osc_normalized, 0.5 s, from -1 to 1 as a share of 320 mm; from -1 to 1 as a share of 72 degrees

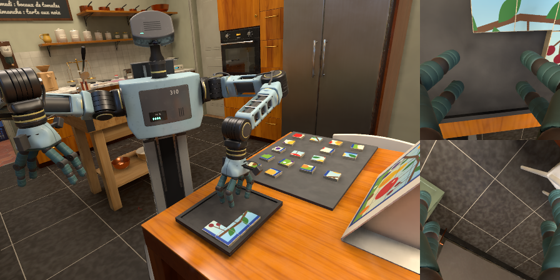R 451 -362 261, -1 0 -100, 43 91 0, 112, tips 19 -66 131, 19 66 131, -19 66 131, -19 -66 131. L 491 102 73, 6 -11 -99, 40 -91 13, 59, tips 19 37 131, 19 -38 131, -19 -37 131, -19 37 131. Base. Camera 1089 -172 526, -88 31 -36, 36 93 -9

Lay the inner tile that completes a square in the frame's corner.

[0.000, 0.001, 0.000, 0.000, 0.000, 0.000, -1.00, 0.000, 0.000, 0.000, 0.000, 0.000, 0.000, 0.000, 0.000, 0.000, 0.000, 0.000, 0.000, -0.194, 0.361, 0.001, 0.015, 0.008, 0.008, -0.05, 0.000, 0.000, 0.000, 0.000, 0.000, 0.000, 0.000, 0.000, 0.000, 0.000, 0.000, 0.000, 0.000, 0.000, 0.000]
